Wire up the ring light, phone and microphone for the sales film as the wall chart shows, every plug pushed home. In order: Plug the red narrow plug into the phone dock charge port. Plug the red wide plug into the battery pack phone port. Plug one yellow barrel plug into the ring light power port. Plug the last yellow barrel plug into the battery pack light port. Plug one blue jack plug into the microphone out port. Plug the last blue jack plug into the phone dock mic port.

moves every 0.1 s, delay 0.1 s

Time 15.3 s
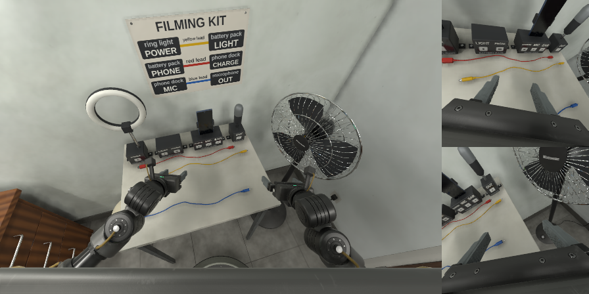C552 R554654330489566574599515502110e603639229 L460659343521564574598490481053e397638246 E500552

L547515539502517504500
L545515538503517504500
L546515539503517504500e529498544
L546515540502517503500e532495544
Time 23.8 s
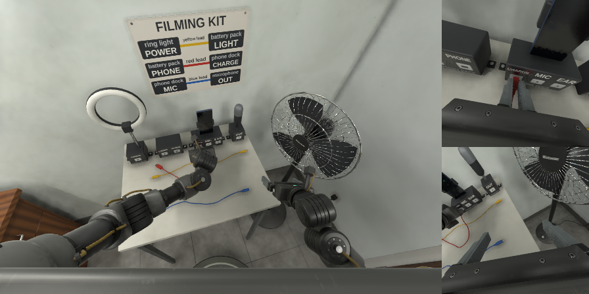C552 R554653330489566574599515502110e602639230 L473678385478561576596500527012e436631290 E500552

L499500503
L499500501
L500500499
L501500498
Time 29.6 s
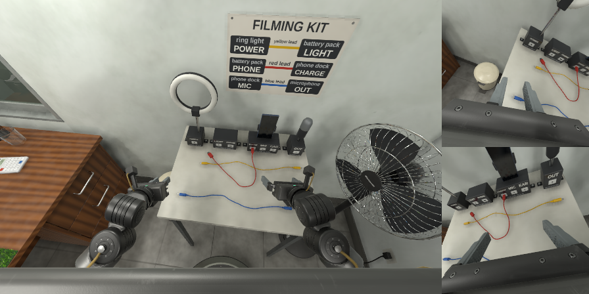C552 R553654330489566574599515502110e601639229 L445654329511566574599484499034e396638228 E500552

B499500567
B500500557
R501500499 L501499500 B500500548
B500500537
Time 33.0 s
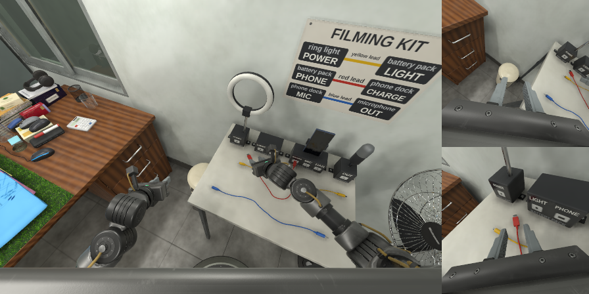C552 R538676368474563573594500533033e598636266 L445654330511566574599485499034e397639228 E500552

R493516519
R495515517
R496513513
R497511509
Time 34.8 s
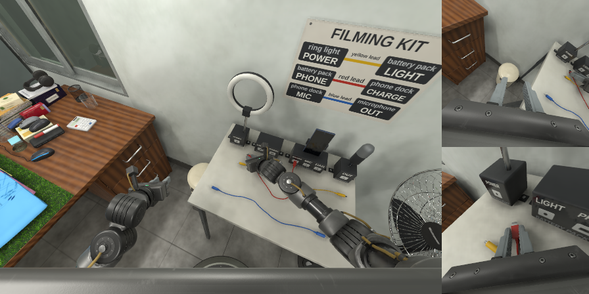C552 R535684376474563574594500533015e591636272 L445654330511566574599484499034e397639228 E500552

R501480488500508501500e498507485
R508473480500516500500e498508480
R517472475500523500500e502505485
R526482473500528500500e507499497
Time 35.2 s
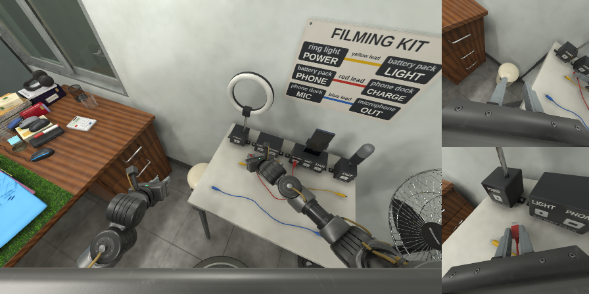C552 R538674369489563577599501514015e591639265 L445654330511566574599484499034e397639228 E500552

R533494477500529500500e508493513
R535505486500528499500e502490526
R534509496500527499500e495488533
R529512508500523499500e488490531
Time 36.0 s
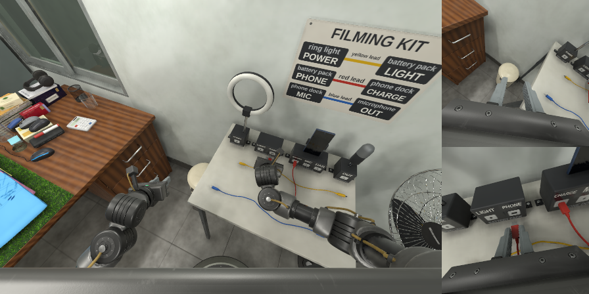C552 R558678369531563571592501460015e588634278 L446654329511566574599484499034e398639228 E500552

hold
R501499501500500500500
hold
hold
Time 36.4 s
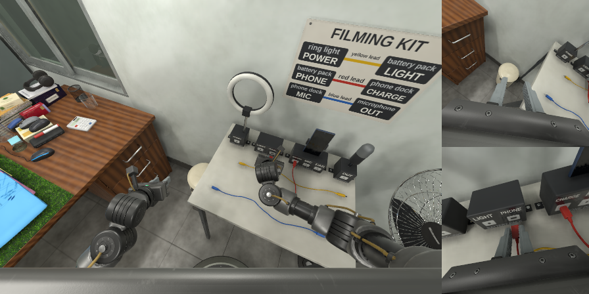C552 R559678371532563571591500459015e588634279 L445654330511566574599484499034e397639228 E500552

hold
hold
R500500500
R500500502
R501500503
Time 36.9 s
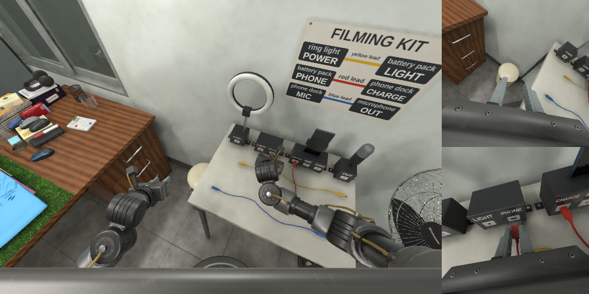C552 R559678371532563571591500459015e588634279 L445654330511566574599485499034e397639228 E500552

R502500504
R502500504
R502500504
R502500504
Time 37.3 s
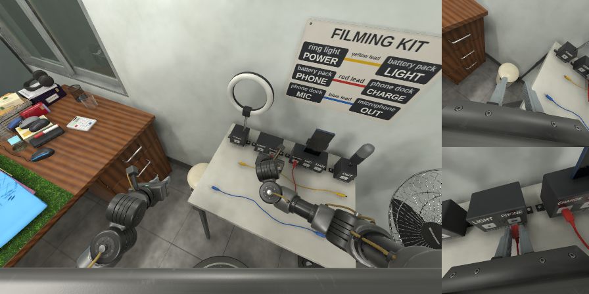C552 R559678372532563571591500459015e588634279 L445654330511566574599484499034e397639228 E500552

R502500504
R502500504
R503500505
R503500507
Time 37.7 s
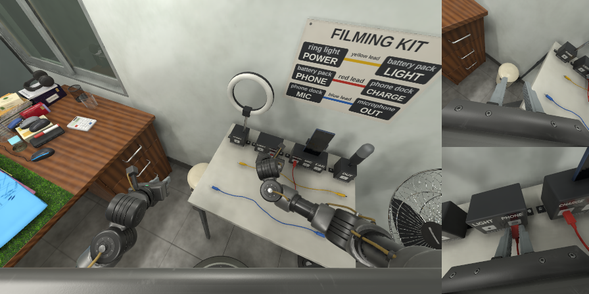C552 R560678374532563571591500459015e588634280 L445654330511566575599484499034e398639229 E500552

R504500508
R504501509
R505501510
R505501510
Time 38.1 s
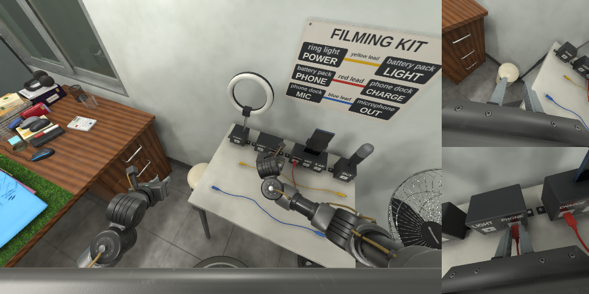C552 R561678376531563571591500459015e588634280 L446653330511566575599484499034e398639229 E500552

hold
R502501506
R501501504
R500501501
R499500499
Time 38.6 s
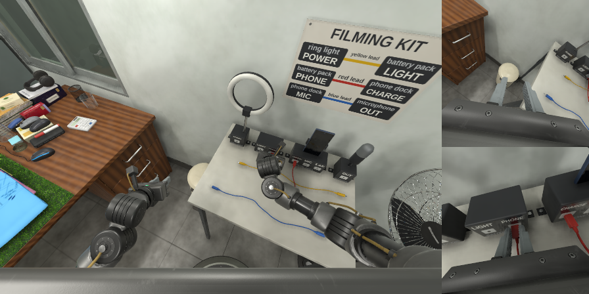C552 R561678376532563571591500459015e588633280 L445654330511566575599484499034e398639229 E500552

R499500498
hold
hold
R499500498500500500518
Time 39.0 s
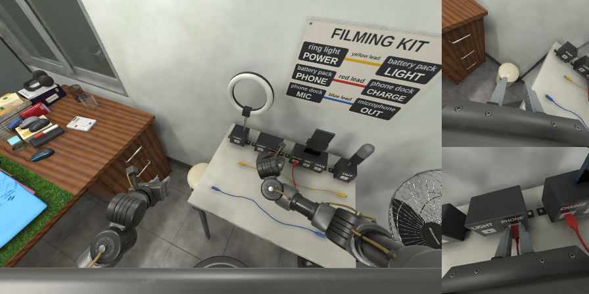C552 R561678375532562571591500459015e588633280 L445654329511566574599485499034e397639228 E500552

hold
hold
hold
R500499499
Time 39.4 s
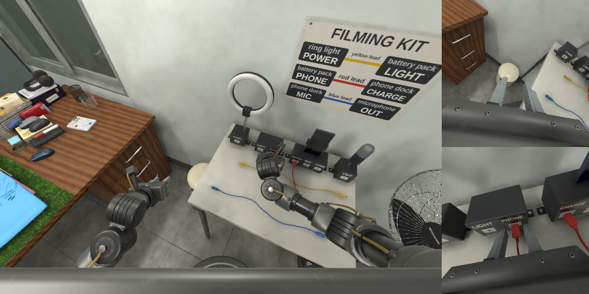C552 R560678375532562572591500459033e588633280 L445654330511566574599484499034e397639228 E500552

R498491496
R494481490500498500500
R489476486500492500500
R485478485499484500500
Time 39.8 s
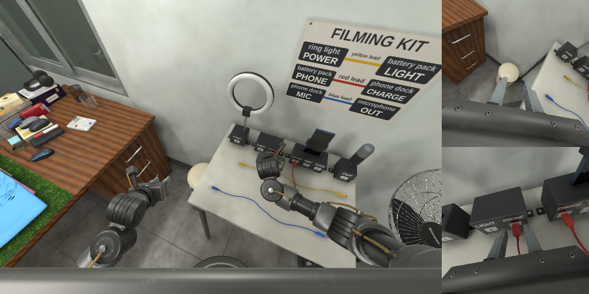C552 R558672371528562573593500464033e592632280 L445654329511566574599484499034e398639228 E500552

R484487490500478500500
R484496495500474500500
R485503497500472500500
R485504496500471500500
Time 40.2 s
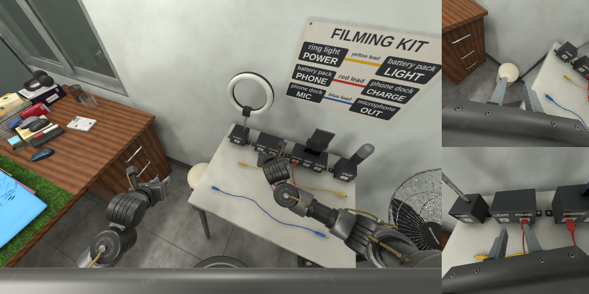C552 R552669368504563578600499496033e602632271 L445654330511566574599484499034e397639228 E500552

R484505495500471501500
R483505495500471501500
R484506494500472501500
R485505494499472501500
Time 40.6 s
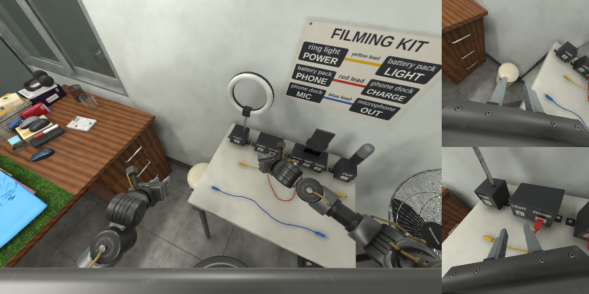C552 R546670367477562575595499530033e611628269 L445654330511566574599484499034e397639228 E500552

R485506493499471501500
R486505493499471501500e510485517
R486505492499471500500
R486504493499472500500
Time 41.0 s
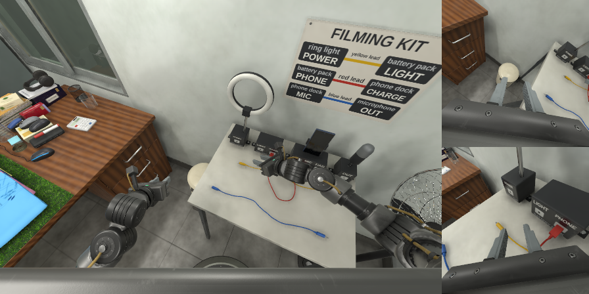C552 R540672364450562560577500564033e616622275 L445654330511566574599485499034e397639228 E500552

R487504493499473500500
R488504492499475501500
R492503494499482501500
R495502496500488500500
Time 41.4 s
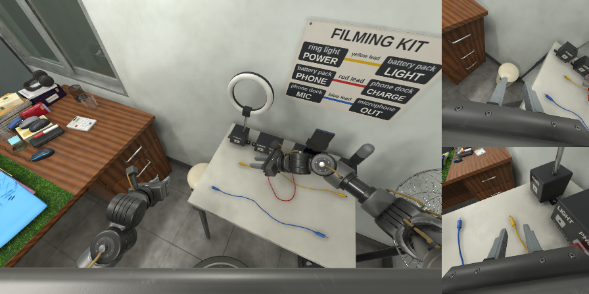C552 R535674361432563539550500586033e615617284 L445654329511566574599485499034e397639228 E500552

R497500498500493500500
R498500498500496500500
hold
hold
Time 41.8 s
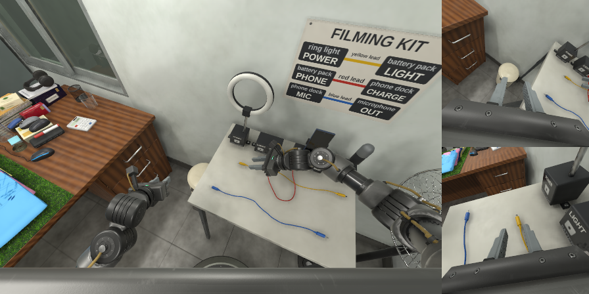C552 R534674360429563533542500591033e615616286 L445654330511566574599484499034e397639228 E500552

hold
hold
R495505504500501500500
R490509509500503500500
R485514512500504500500
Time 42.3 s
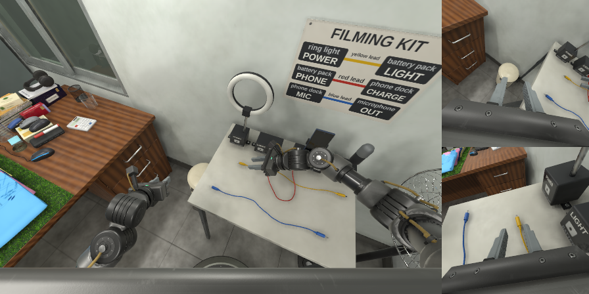C552 R532676362430562534544500590033e612617287 L445654330511566574599485499034e397639228 E500552

R484516512500504500500
R485516510500503500500
R488513508500502500500
R491510506
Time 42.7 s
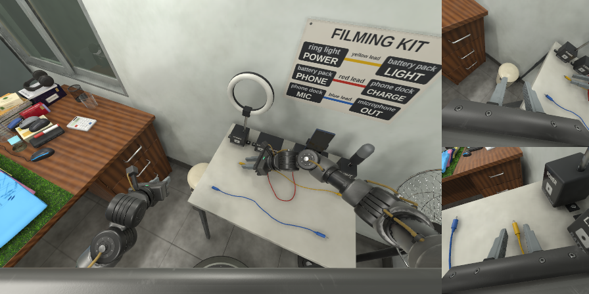C552 R526682366431562537547500588033e605620289 L445654330511566574599484499034e398639228 E500552

R494508504
hold
hold
hold
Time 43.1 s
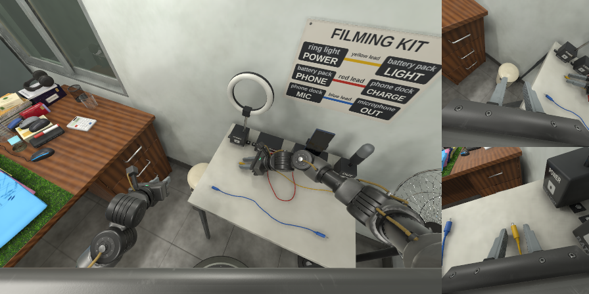C552 R525684367431562537548500588033e602621290 L445654330511566574599484499034e397639228 E500552

R500500500500500500466
hold
hold
hold
hold
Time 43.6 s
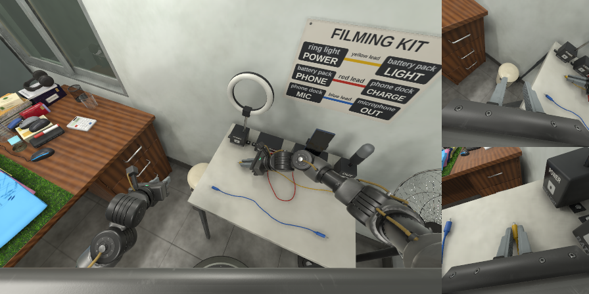C552 R525684367431562537548500588010e602621290 L445654330511566574599484499034e397639228 E500552

hold
R499494501500502500500
R496484502500506500500
R494476504500513500500
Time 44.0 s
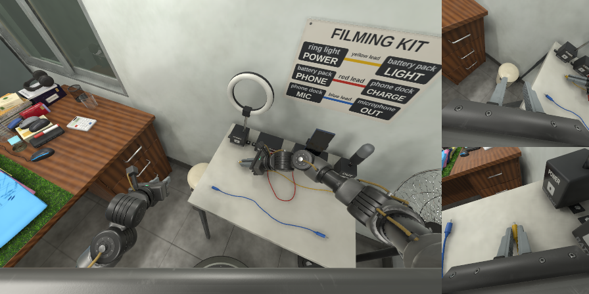C552 R524680368433562541552500585010e603621289 L445654329511566574599484499034e397639228 E500552

R491473506501519500500
R489477508501524500500
R488487510501527500500
R490497510500528500500
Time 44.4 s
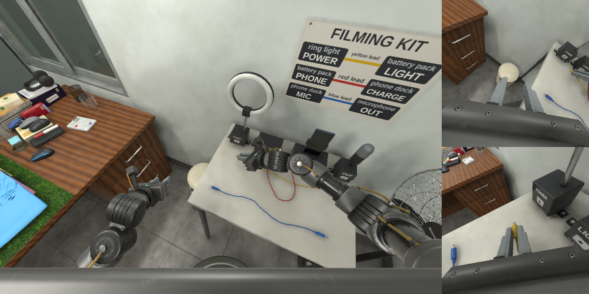C552 R520673371448562558574500567010e601626284 L445654330511566574599485499034e397639228 E500552

R490500510500528500500e467523485
R490500509500528500500
R490501508500528500500
R491502508500528500500
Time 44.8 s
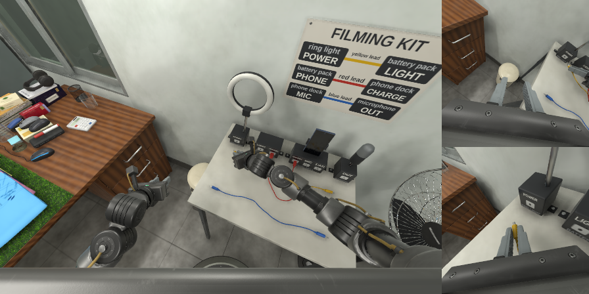C552 R516673375476562574595501530010e587634280 L445653330511566574599485499034e397639228 E500552

R492502508501528499500
R494503510500528499500
R496506513500529499500
R499507516500527499500
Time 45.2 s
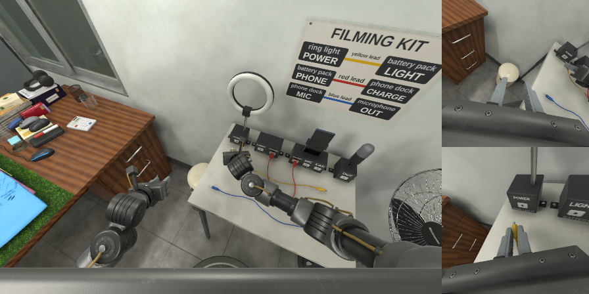C552 R514674378502563578600501497010e569633286 L445653330511566574599485499034e398639228 E500552

R501508517501526499500
R503507517501523499500
R504506516500519499500
R505503515500513499500
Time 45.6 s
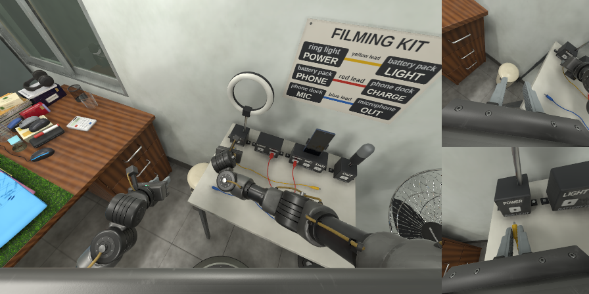C552 R515678386529562573593500463010e549627293 L445654330511566574599484499034e398639228 E500552

R506502514500507499500
R505501510500503500500
R503500505
R501499502
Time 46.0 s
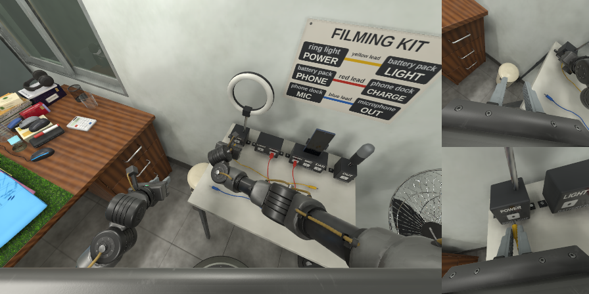C552 R516678389532562571591500459010e543624295 L445654329511566574599484499034e398639228 E500552

R500499501
hold
hold
R500500501
R501500502
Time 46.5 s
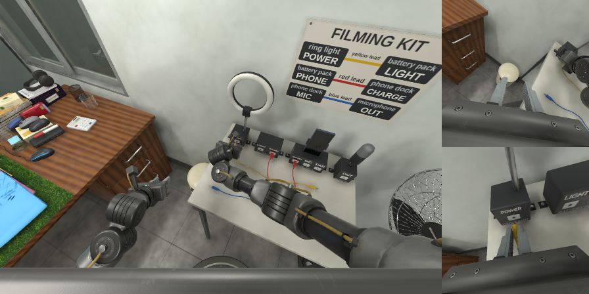C552 R516678390532562571591500459010e543624295 L445653330511566574599484499034e397639228 E500552

R502500503
R502499503
R502499504
R502500504
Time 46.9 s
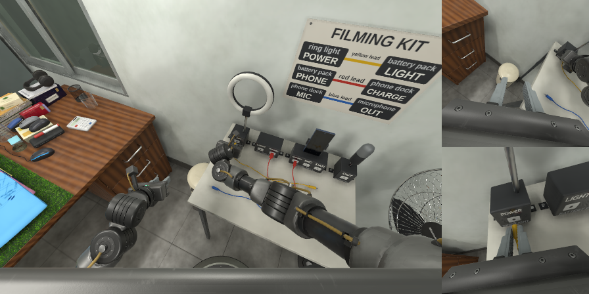C552 R517678391532562571591500459010e543623296 L445653330511566574599484499034e398639228 E500552

R503500505
R503500505
R503500505
R502500505
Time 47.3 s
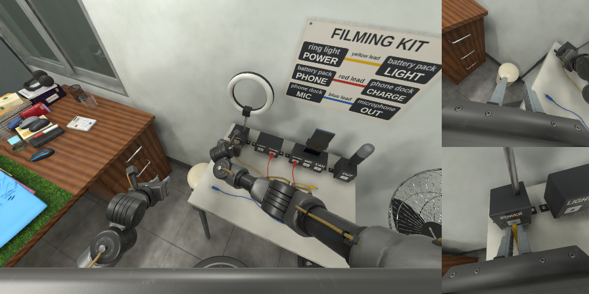C552 R518678393532563571591500459010e543622297 L445653330511566575599484499034e398639228 E500552

R503500507
R503500508
R504500509
R505500510
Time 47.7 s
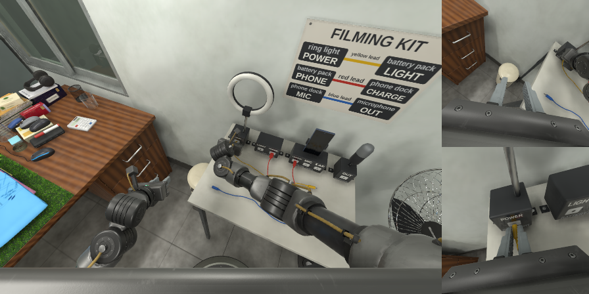C552 R518678394532563571591500459010e542622298 L445653330511566575599484499034e398639229 E500552

R505500511
hold
R503500506
R502500504
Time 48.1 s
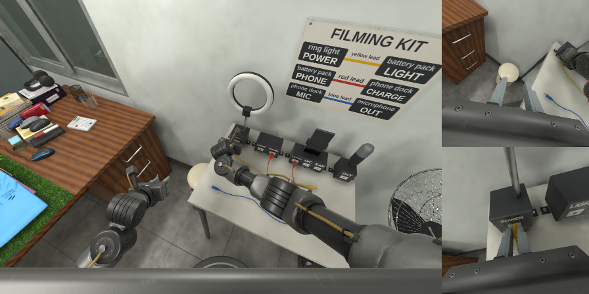C552 R519678395532563571591500459010e542621299 L446653330511566575599484499034e398639229 E500552

R501500501
R500500499
R499500498
hold
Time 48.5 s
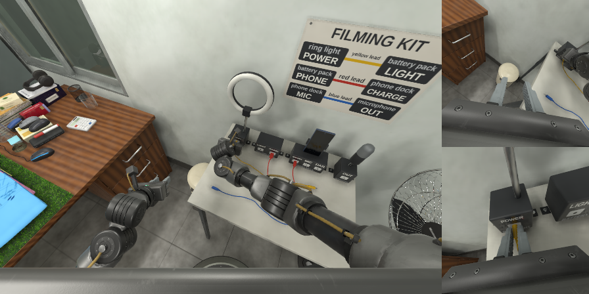C552 R519678394532562571591500459010e543622297 L445654329511566574599484499034e397639228 E500552

hold
R499500498500500500523
hold
hold
hold
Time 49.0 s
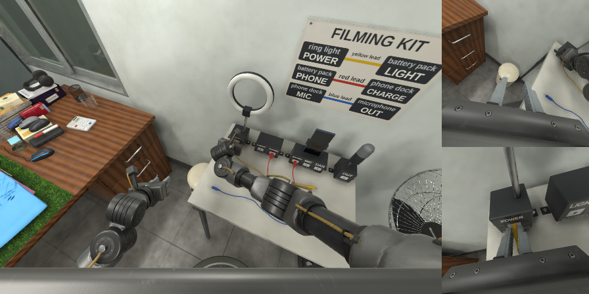C552 R518678393532562572591500459026e543622297 L445654329511566574599484499034e397639228 E500552

R500499500
hold
R500498500
R499492496501497499500e507505496
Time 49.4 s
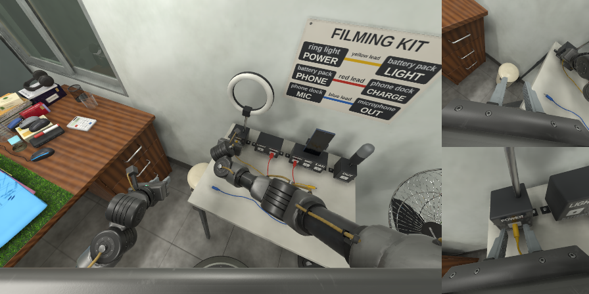C552 R518678394532562572591500459033e543622297 L445654329511566574599484499034e398639228 E500552

R496482492502493499500
R493471486504489499500
R492463482505486498500
R492464481505485498500
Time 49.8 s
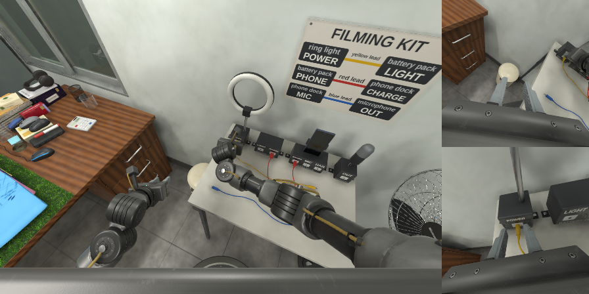C552 R516667389523558578596500472033e555626295 L446654330511566574599484499034e397639228 E500552

R493470485504487499500
R496482491
R498493497501497499500
hold
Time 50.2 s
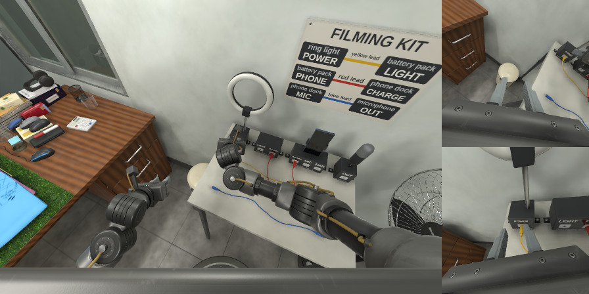C552 R514659384514555582599500484033e563627296 L445654330511566574599485499034e397639228 E500552

hold
hold
hold
hold
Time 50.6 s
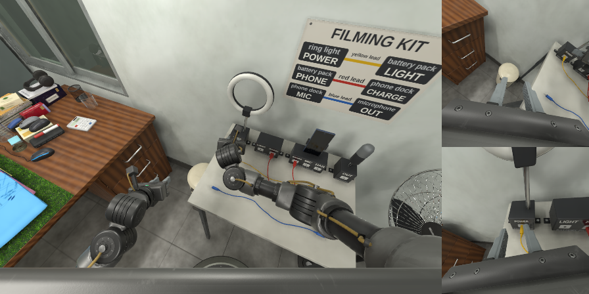C552 R514659384514555582599499484033e563626296 L445654330511566574599485499034e397639228 E500552

R500499500
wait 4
R501504495498500501500
R502510487496499503500e506510487
R504516478494497505500e511517477
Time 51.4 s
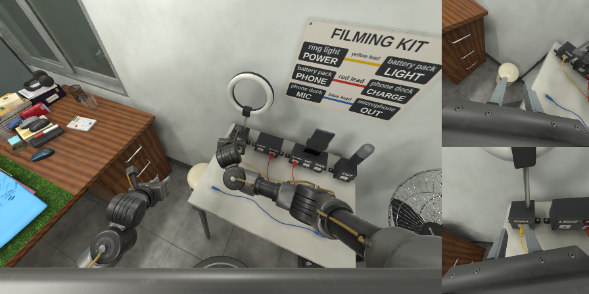C552 R514661382512557581599501484033e564628294 L445654329511566574599484499034e398639228 E500552

R507519469492496507500e517521469
R512519462492496508500e523523462
R518516457492496509500e526524453
R524510455493496509500e529522446
